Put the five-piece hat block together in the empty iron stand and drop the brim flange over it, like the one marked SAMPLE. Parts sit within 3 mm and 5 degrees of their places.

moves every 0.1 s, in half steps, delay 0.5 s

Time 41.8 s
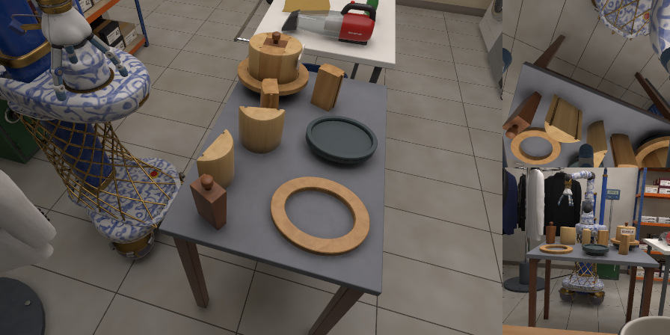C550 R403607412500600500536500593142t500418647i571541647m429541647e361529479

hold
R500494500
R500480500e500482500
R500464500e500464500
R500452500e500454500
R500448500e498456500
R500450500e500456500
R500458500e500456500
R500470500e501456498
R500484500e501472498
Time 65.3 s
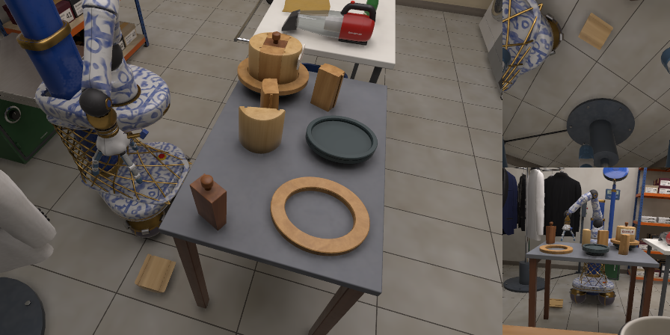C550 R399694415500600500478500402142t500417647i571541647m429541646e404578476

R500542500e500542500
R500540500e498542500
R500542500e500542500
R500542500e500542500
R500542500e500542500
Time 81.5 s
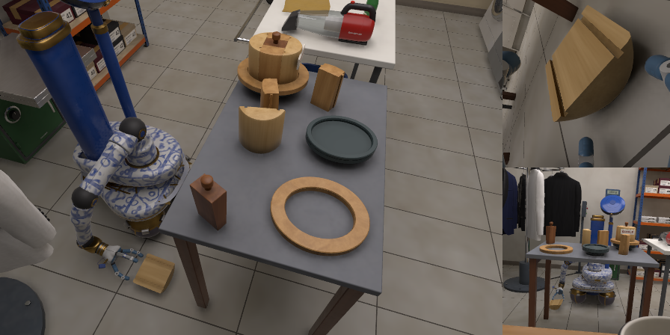C550 R365867404589532468470595511124t500427647i558534647m440534647e334768434

R501500498t500498499i505503499m495503499
R511502493t500496499i507504499m493504499
R520504491
R524506488t500498500
R524506488498500500500i501501500m499501500
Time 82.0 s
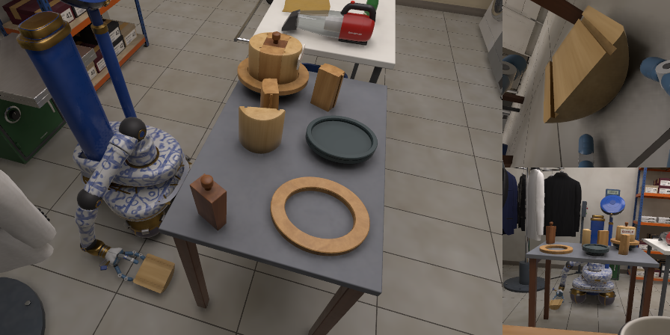C550 R366870404591525467477597509115t500432647i556532647m444532647e333779440

R524504490
R523500492
R523500492
R523500492
R521500493
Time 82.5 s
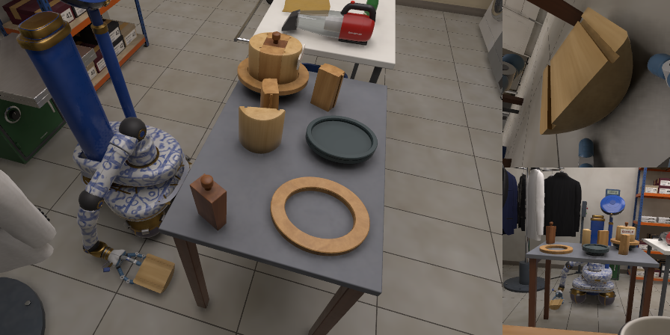C550 R370871402591525467477597509125t500429646i561535646m439535646e335780439

R518498491
R513498495
hold
hold
hold
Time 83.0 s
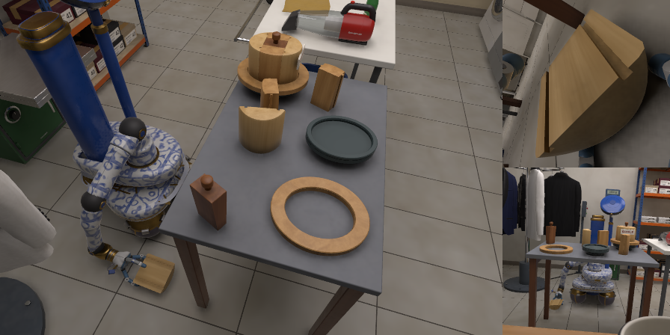C550 R376872400591525467477597509126t500429646i561536646m439536647e338780438

hold
hold
R498500499
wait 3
Rt500514503i490494502m510494502
hold
Rt500514502i490494502m510494502
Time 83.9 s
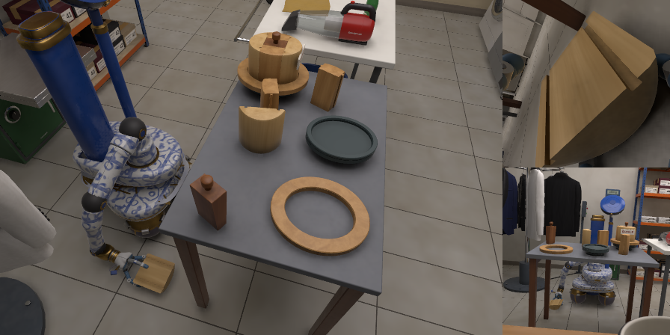C550 R378871399591525467477597509126t500429646i561536646m439536647e339779437

Rt500514501i490494501m510494501
Rt500514501i490494501m510494501
Rt500512501
Rt500510500m507495500
Rt500510500i495496500m504496500
Rt500510500i496497500
